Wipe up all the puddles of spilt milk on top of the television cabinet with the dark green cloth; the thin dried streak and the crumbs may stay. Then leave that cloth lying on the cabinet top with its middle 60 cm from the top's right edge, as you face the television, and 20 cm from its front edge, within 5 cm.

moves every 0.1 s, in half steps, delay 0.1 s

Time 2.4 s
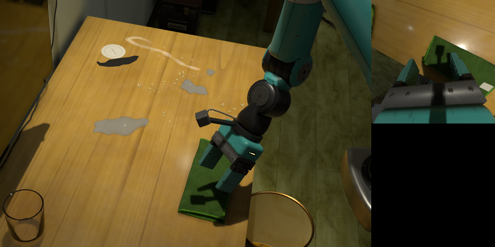C543 R534716445455585473470514594071e564598465

R496508543515530492500
R494506543515532494500
R494508543516532496500
R494510539514528498500
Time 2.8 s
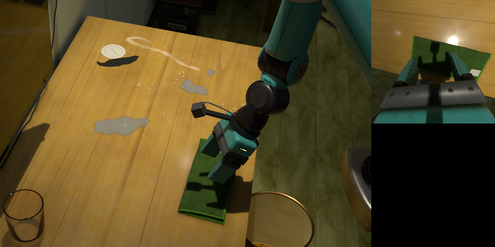C543 R533717453455589491491505599071e562596461

R496514529510520501500
R496516517506512501500
R497514508504506499500
hold
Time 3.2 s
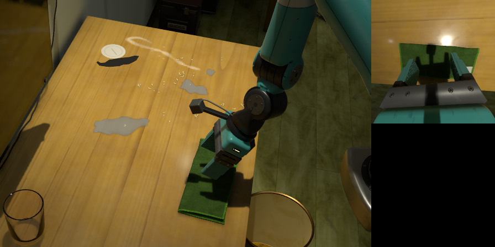C543 R532720458455589500502500600071e560599461

hold
hold
R500502500
R498506502
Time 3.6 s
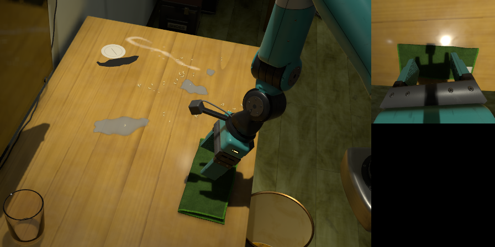C543 R532721458455589501502500600071e559599461

R497510505
R497510505
R499510504
R499510504
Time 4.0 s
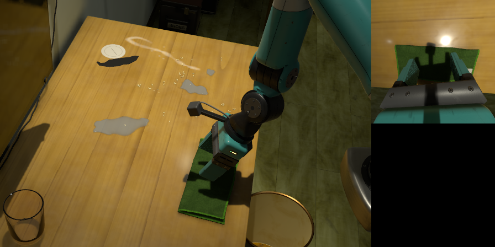C543 R531723459455589501502500600071e558601463

R497510505
R497510505
R497510505
R498510502
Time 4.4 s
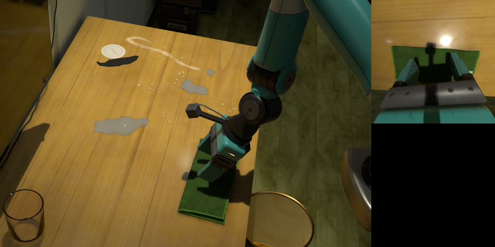C543 R530726460455589501502500600071e558604464

R498510500
R500510500
R500510500
R500512500
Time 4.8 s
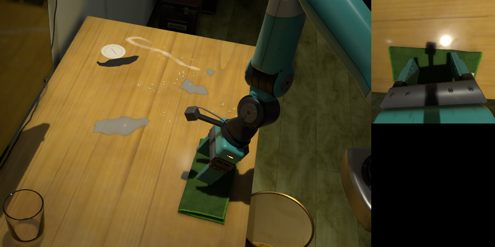C543 R530728460455589501502500600071e556606465

R500512500
R500512500
R500510500
R500510500
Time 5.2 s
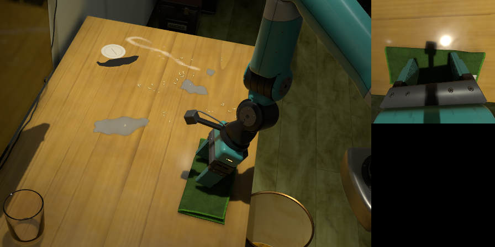C543 R530730460455589501502500600071e555609466

R500510500
R500512500
R500512500500500500497
R500500500500500500509
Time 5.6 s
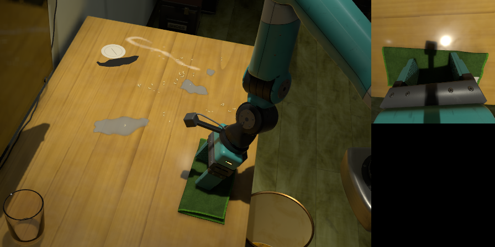C543 R530731460455589501502500600070e555610467

hold
hold
hold
hold
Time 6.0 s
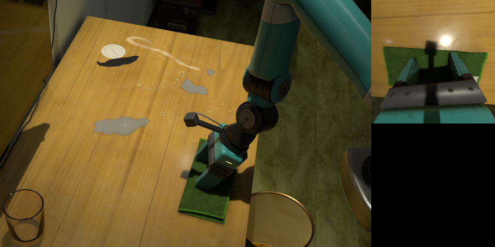C543 R530731460455589501502500600070e555610467

hold
R500502500500500500460
R500504500500500500490
R500504500500500500490
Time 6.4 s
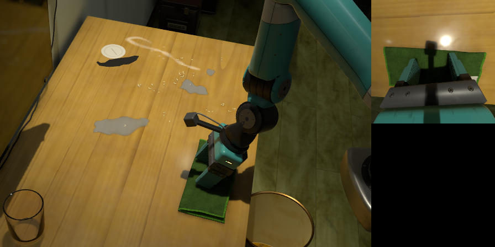C543 R530731460455589501502500600057e555610467

R500504500500500500490
R500504498500500500490
R500504498500500500490
R500504500500500500490
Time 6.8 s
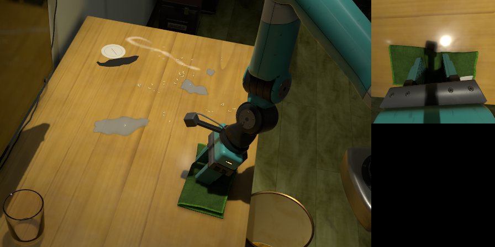C543 R530731460455589501502500600036e555610467

R500504500500500500490
R500504500500500500490
R500504500500500500490
R500504500500500500491
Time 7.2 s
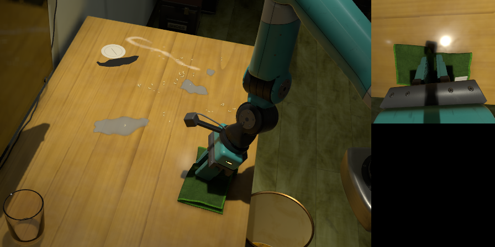C543 R530731460454589501502500600017e555610467

R500504498500500498491
R502504498500500498494
R502504500500500500494
R500504500498500500495
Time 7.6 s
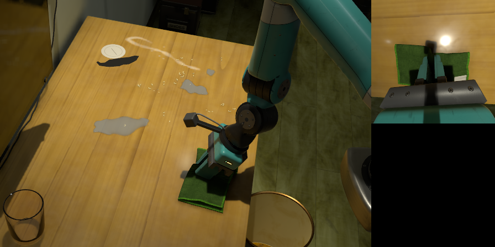C543 R530731460455589501502500600010e555610467

R500504500498500500495
R500504500500500500495
hold
R500504502
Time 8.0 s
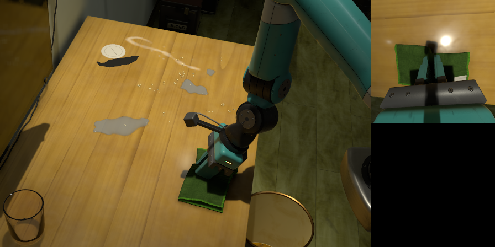C543 R530731460455589501502500600010e555610467

R500504514500504500500
R501504532500510500500
R500504559500518502500
R499504579500526502500
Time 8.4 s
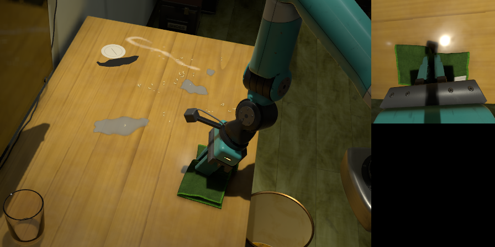C543 R530731469454589505511500599010e557610470

R499502589500528502500
R500502597502530502500
R502504597502530502500
R500504597502530502500
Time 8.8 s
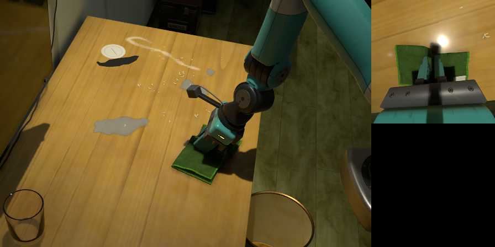C543 R530731489455588515532500595010e563611475

R500502595502526502500
R502502597502522502500
R502504599501520504500
R502504597501516504500
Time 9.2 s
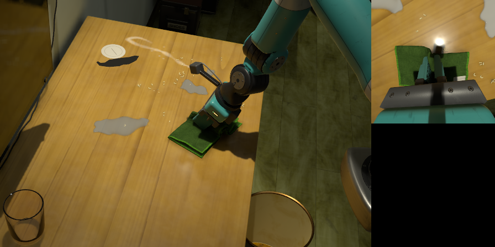C543 R530731507456587522545500589010e568613480

R501502589502514502500
R500502585502514502500
R501504573502512502500
R500504567502508502500
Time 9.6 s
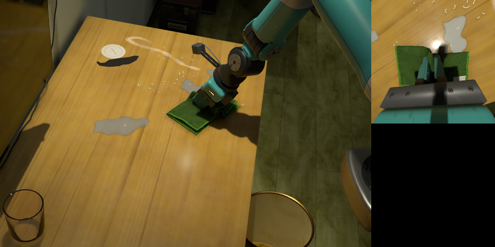C543 R530731526457586526553500585010e571618485

R492504558502506502500
R487504550502506502500
R480504545502504502500
R472504543
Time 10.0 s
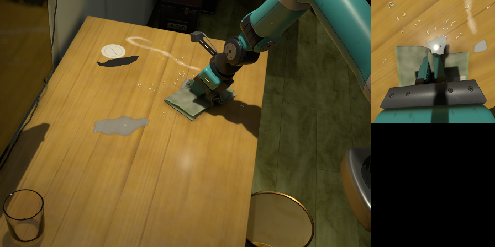C543 R526731536457586528554500584010e572622487

R465504537502500502500
R460504532502498502500
R462504532500498502500
R469504535500500502500
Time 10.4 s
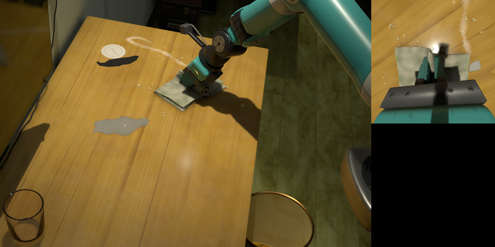C543 R519731542456585528553500585010e570628488

R484504543503504504500
R500504544502506502500
R517504546500508502500
R528504542500508502500
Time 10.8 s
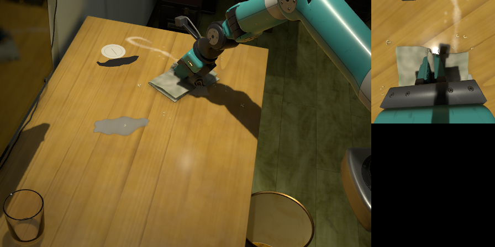C543 R518731551455584530556500583010e571634490

R538504541502510500500
R542504540500512500500
R547504533500512500500
R552504523500510500500
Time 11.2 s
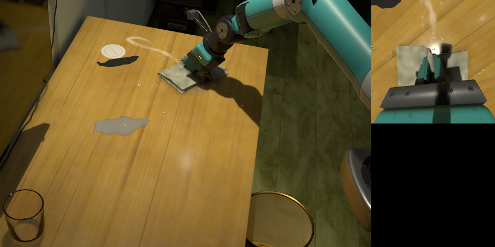C543 R528731560457584534562500579010e576635493

R547506503500508498500
R540506486
R522504471
R504506461498500498500
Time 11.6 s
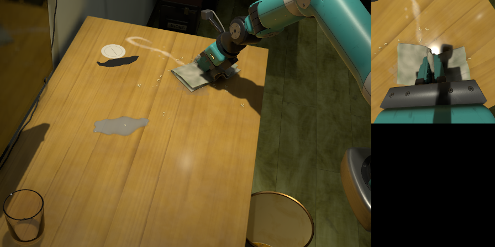C543 R534731556458584535563500577010e579631494

R485506454497496496500
R473506451498492498500
R467504452498492498500
R467504454498492498500
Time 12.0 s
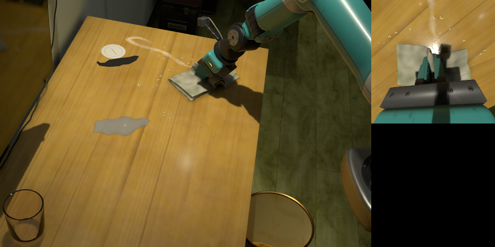C543 R530731548458585532560499580010e575627491

R467506456498492500500
R468506458498492500500
R466504459498490500500
R465504457498490500500
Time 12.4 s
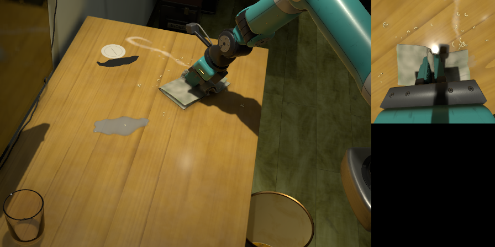C543 R522731538456585529554500584010e571625488

R467506456498490500500
R467506456498490498500
R467504456498490498500
R463504455498490500500
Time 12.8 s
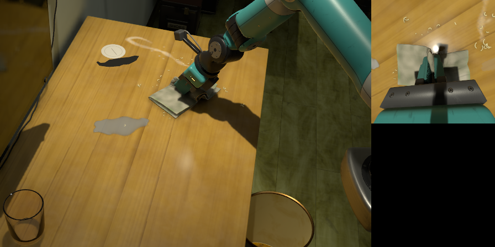C543 R516731531455585526548500587010e566624484

R461504451500488500500
R458504446500486500500
R453504438498484500500
R453504438498484500500
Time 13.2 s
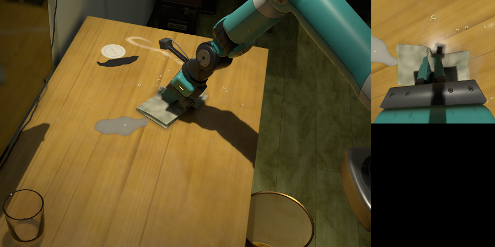C543 R506731518452585521539500592010e560623480

R453504440498486500500
R460504447498488500500
R465504455500488500500
R468504462500488500500
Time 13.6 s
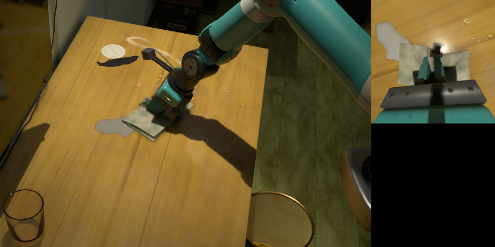C543 R498731508451585517531499595010e554622475

R469504468498490500500
R469504470498492500500
R470504474500492500500
R468504474500492500500
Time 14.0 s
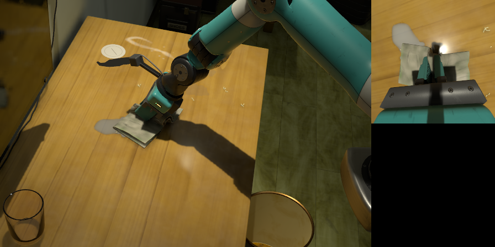C543 R493731504450585515527499596010e551623471

R466504477498492502500
R465506479498492502500
R463504483500492500500
R463504483500492500500
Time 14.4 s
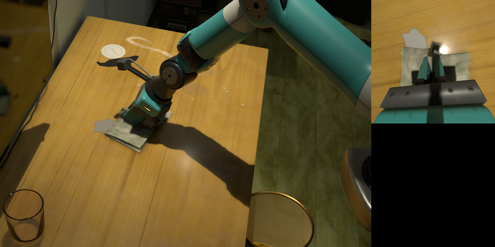C543 R486731500449585512522499598010e548625469

R461504485498492502500
R462504487498492502500
R462504487500494502500
R461504485500494502500
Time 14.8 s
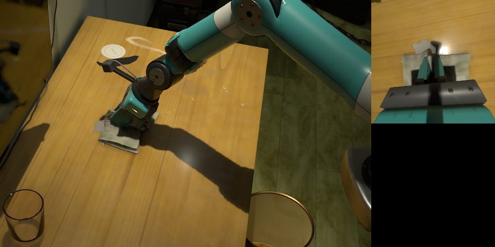C543 R477731497448585510517500598010e545628466

R463504485500494502500
R464504487500494500500
R462504487500494500500
R461504485498494502500
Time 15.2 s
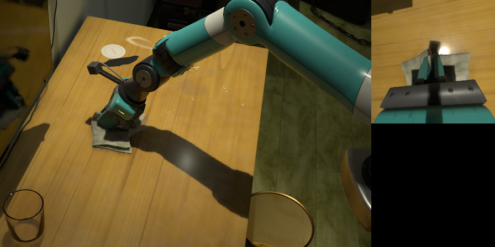C543 R469731494447585508514499599010e542631464

R461504483498492502500
R463504481500492502500
R469504478500494502500
R470504472500494502500
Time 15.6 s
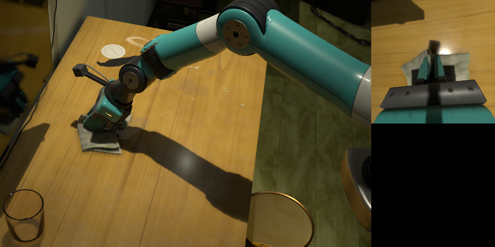C543 R462731491446584506510500600010e539635462

R473506470500492500500
R479506467498492500500
R485506466498492500500
R491506469
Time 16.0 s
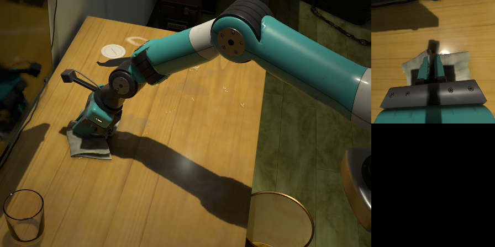C543 R458731485445584503505500600010e537636459

R497506480500496500500
R499506490
hold
hold
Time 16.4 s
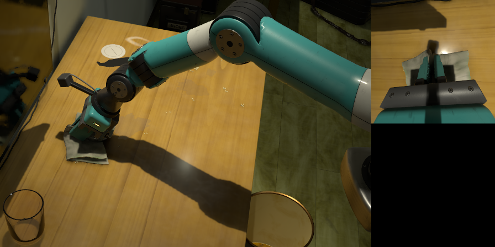C543 R458731483445584503504499600010e536636458

hold
hold
hold
R507506495
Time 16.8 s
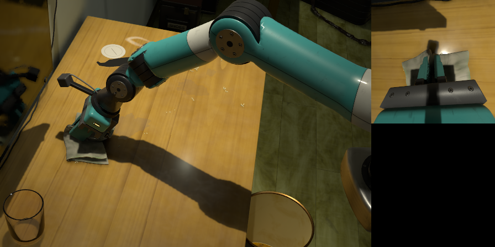C543 R458731483445584503504499600010e536636458

R519504495498500498500
R532506497
R540506498499502496500
R546506495499502496500
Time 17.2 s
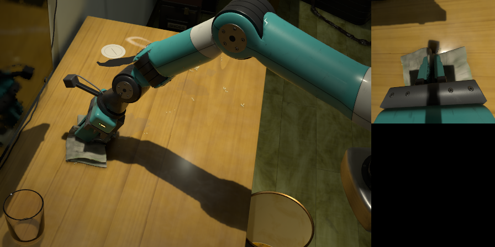C543 R464731482446584503506500600010e538632458

R546506493499502496500
R547506491
R549504487
R550506483497500496500
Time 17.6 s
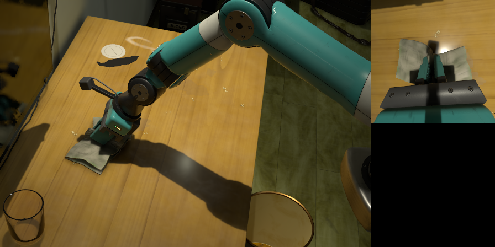C543 R473731481447584504507500600010e540626459

R547506477
R550504470499500496500
R551506464499498496500
R554506454497496494500
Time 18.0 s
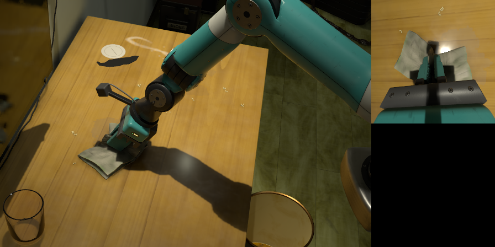C543 R483731475448585504507500600010e542620458

R555504446497494494500
R557504435499490494500
R554506429499488496500
R550504428497488496500
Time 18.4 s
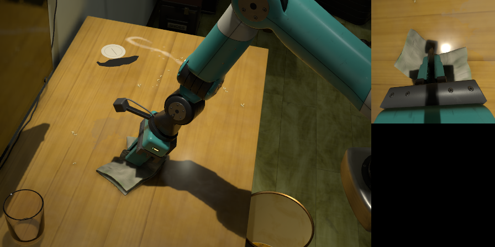C543 R494731463450587501501500600010e543614454

R546504431497490496500
R540504442499490496500
R528504457499490496500
R517504477498492498500
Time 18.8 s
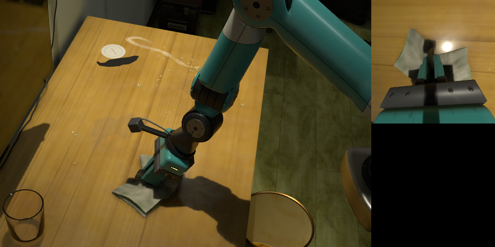C543 R502731451452588498495500600010e542611450

R508504489
hold
hold
hold
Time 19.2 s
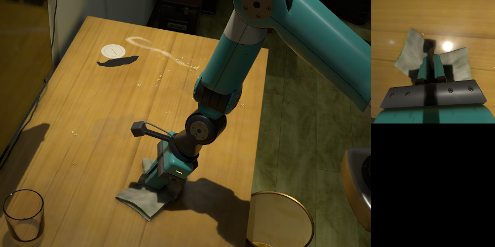C543 R503731450452588496493501600010e542611450

hold
hold
hold
hold
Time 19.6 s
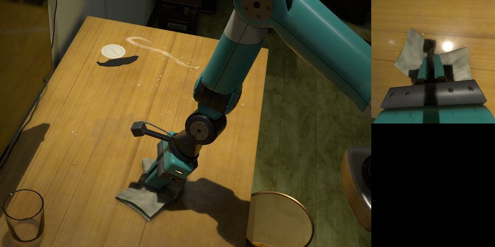C543 R503731450452588496493501600010e542611450

hold
hold
hold
R501502496500498498540
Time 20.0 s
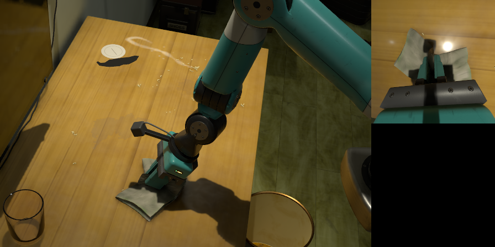C543 R503731450452588496493501600010e542611450

R501502496500498498540
R502502498500500500540
R502498500500500500534
R502486500
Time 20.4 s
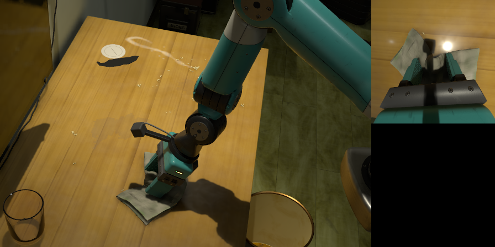C543 R503731450452588496493500600071e542611450

R502470500
R506444499
R512422500
R520416501
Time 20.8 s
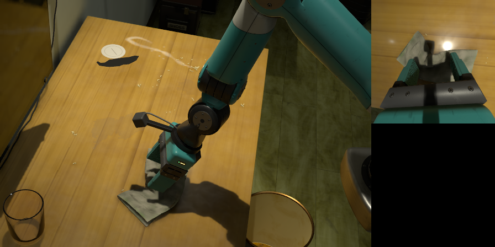C543 R505717450452588496493500600071e548601447

R523422503
R520440501
R514464500
R506484501
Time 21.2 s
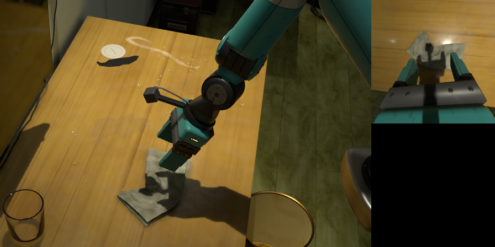C543 R509706450452588496493500600071e558590444

R502494500
hold
R500500500
hold
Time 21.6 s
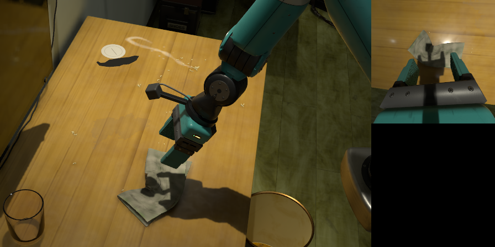C543 R509706450452588496493500600071e558589444

hold
hold
hold
hold
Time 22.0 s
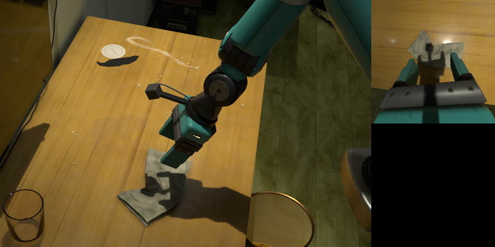C543 R509706450452588496493500600071e558589444

hold
hold
hold
hold
